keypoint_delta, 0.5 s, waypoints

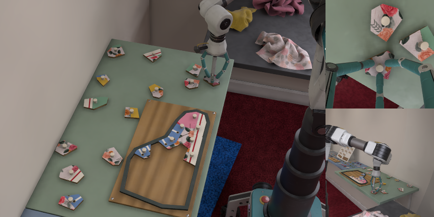R 212 1399 1472, 0 100 0, 17 0 99, 24, tips 0 -19 200, 16 9 200, -16 9 200. Base. Camera 1420, 0 73 68, 100 -1 0

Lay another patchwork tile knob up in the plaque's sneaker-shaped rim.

R500500500505500524496500476t500509500i491495499m509495499
